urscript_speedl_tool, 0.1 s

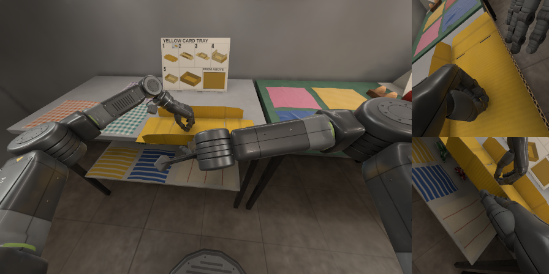R -32 398 259, 0 100 -1, -30 1 96, 28, tips 56 103 74, 26 141 100, 5 152 103, -17 144 99, -39 120 88. L -94 410 461, 1 100 1, -100 1 -9, 0, tips 14 -42 123, 21 -50 125, 4 -49 124, -12 -51 122, -27 -53 109. Base. Head 6 36. Camera 1267, -1 71 70, 100 2 0

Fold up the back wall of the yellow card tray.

speedl(in_tool([-0.008, 0.038, 0.006, 0.00, 0.00, 0.00]), a=5) # right
rq_move(180) # right
set_thumb([0.000, 0.000, 0.000]) # right
set_index([0.000, 0.000, 0.000]) # right
set_middle([0.000, 0.000, 0.000]) # right
set_ring([-0.010, -0.003, -0.011]) # right
set_little([0.000, 0.000, 0.000]) # right
speedl(in_tool([0.000, 0.000, 0.000, 0.00, 0.00, 0.00]), a=5) # left
rq_move(255) # left
set_thumb([0.000, 0.000, 0.000]) # left
set_index([0.000, 0.000, 0.000]) # left
set_middle([0.000, 0.000, 0.000]) # left
set_ring([0.000, 0.000, 0.000]) # left
set_little([0.000, 0.000, 0.000]) # left
set_base([0.000, 0.000, 0.00])
set_head([0.00, 0.00])
